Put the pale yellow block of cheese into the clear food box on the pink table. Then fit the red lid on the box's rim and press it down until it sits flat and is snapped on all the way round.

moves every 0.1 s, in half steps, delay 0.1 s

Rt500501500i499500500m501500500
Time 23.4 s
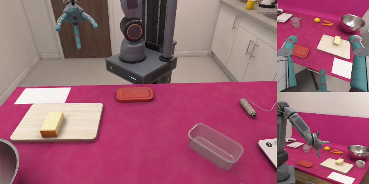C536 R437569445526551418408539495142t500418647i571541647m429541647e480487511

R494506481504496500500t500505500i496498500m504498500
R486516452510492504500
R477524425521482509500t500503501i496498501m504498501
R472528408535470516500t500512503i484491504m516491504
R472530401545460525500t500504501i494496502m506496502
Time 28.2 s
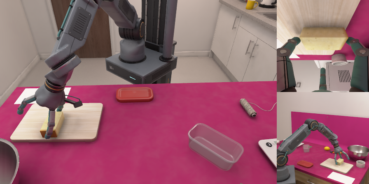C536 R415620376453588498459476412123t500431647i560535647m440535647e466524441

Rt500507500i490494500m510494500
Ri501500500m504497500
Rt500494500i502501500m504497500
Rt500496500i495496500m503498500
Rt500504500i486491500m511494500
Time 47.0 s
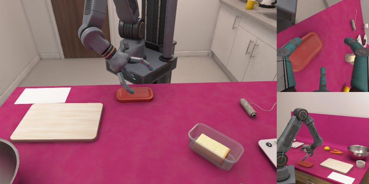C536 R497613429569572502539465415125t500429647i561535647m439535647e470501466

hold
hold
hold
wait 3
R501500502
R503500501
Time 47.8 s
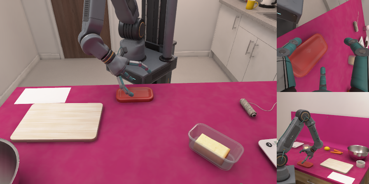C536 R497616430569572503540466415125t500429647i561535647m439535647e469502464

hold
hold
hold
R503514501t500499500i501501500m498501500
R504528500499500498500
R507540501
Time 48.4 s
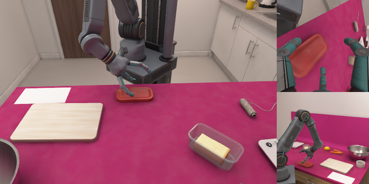C536 R498617430569572503540466415127t500428647i562536647m438536647e469503463

R509540501
R510536502
R507530501
R503518503
hold
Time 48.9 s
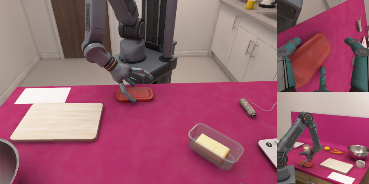C536 R499625430570572503540465415128t500428647i562536647m438536647e467508457

hold
hold
Rt500507500i495497500m505497500
Rt500513500i490494500m510494500
Ri490494500m510494500
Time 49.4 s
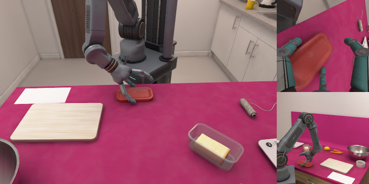C536 R500626430569572503540465415117t500434647i558533647m442533647e467508457

Ri496498500m504498500
Rt500493500i497498500m499500500
Rt500497500i496498500m506495501
Rt500503501i490494500m512491501
Rt500514500i483490499m519488499
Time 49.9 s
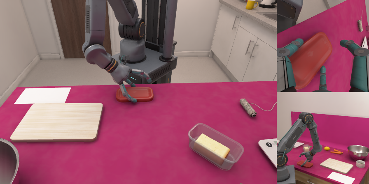C536 R500626430569572503540465415106t500434647i549528647m448531647e467508457

R500496500m516490499
R500476500t500518500i488493499m516487499
R500450500t500512500i498499500m508486500
R503418497500504500500t500508500i504502500m504486500
R509396490502510499500t500506500i508504501m502488500
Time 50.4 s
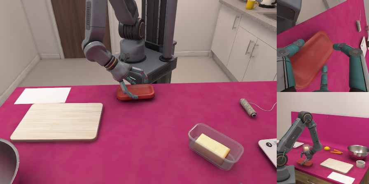C536 R500619430569572503539465415093t500436646i536520646m452533647e469504462

R523392471502518499500t500505500i508505500m502490500
R538402450501524497500i506504500m503492500
R554430426501528497500t500505501i505503500m504494500
R566456408501530497500t500504501
R573478398501530497500m504495501
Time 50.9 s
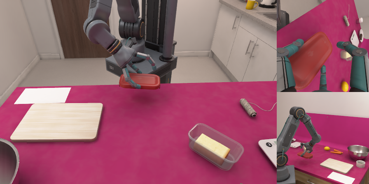C536 R508602418569572492525466409102t500435646i545526647m448531646e478496472

R575490395501532497500i502501500
R575496395501532497500
R575498395501532497500t500504500m504496500
R575500395499532498500
R575500393499534498500
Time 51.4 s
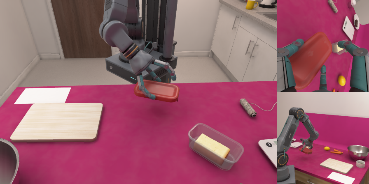C536 R524601396567571479504468405104t500435646i546527647m448532646e486499465

R577500392499534498500
R577498392499534498500i501501500
R577498394498532496500
R575500395498532496500m503496500
R575500393499532498500
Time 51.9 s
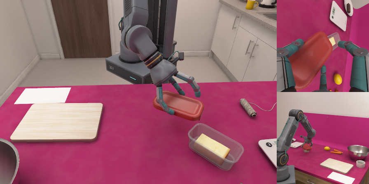C536 R540601374561570464482468407104t500435646i547527647m448532646e496505456

R575500393499532498500
R574502396499528498500
R568508403499524498500
R557520418m504495501
R543528437
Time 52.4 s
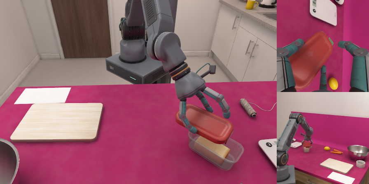C536 R555602353555570454465469411104t500435646i547527647m448532646e506515446

R525524461
R512514482t500505501i499499500m504494500
R502504495498502501500t500506501i497498500m506493500
Rm506492500
hold
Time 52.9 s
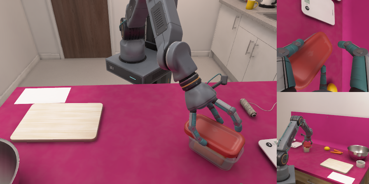C536 R559605348554570453464469412102t500435646i545526647m449532646e508519442

Rt500505500m504493500
R498502501500502494500t500504500i501501500m504495500
R497512499501504487500i502501500
R497520499501504482500m504495500
R499522498502502484500
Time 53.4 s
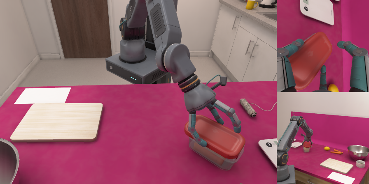C536 R559607348557567452461471413103t500435646i546527647m448531646e508521441

R504518500t500504501i501501500m503496501
R507512501
R508506503
R510502504t500503500i501500500
R510502504t500504500i500499500m505494500
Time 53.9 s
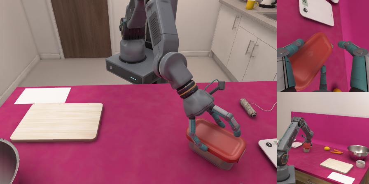C536 R560610348559565452459473413104t500435646i547527647m448532647e508523440

R510504502499500503500t500505500i498499500m506493500
R508506503498500505500t500506501i497498500m507493500
R508510503498500510500m506493500
R506512504496500512500i499500500m504494500
R506512504495500515500t500504500i501501500
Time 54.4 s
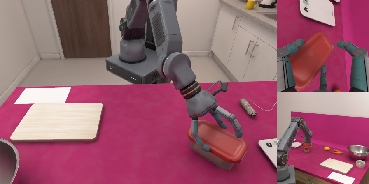C536 R562612348556567452461470413102t500435647i544526647m448532646e510523440

R504508505496500512500i502501500m504495500
hold
R501500502i502501500
Rt500503501m503495501
hold
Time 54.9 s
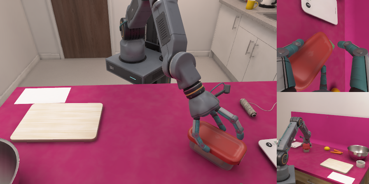C536 R563613348553569450462467414103t500435646i546527647m449532646e512523440

hold
R498498501500500500500t500503500m502496500
R498496501t500501500m501499500
R498492501t500499500m499501500
R499486503t500497500i503502500m497502500
R499478503t500495500i505503500m495502500
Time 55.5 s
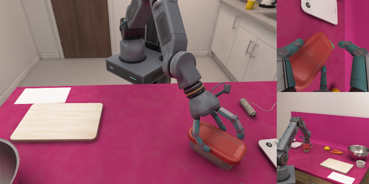C536 R563612348552569451463467414106t500433647i547527647m448534646e512523441

R499474503t500491500i514508500m490504500
R498474501t500496500m492502500
R498478501
Rt500502500
hold
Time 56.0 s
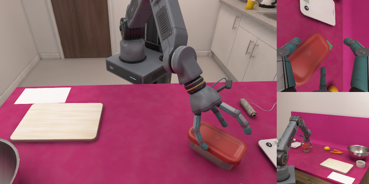C536 R563608348552569450462467414126t500428647i561535647m439536646e511521442

Rt500501500m500499500
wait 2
R499500503499498503500t500512500i490494500m511494500
R499500503497494503500m511494500
R499500503496486506500t500510500i490494500m511494500
R498500501492478508500t500505500i490494500m511494500
R498496501489468511500t500504500i490494500m511494500
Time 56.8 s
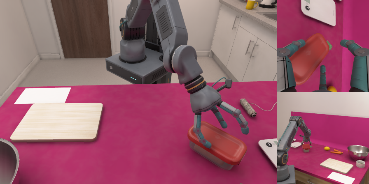C536 R563608348553570452467464412101t500441647i551529647m450529646e511521442

R498494501488462514500t500505500i491495500m505497500
R498490501487458516500t500507500i496498500m504497500
R498490501485456517500t500509500i497499500
R498492501485456517500t500499500i496498500m504497500
R498494501486456519500t500509499i484491497m516491497
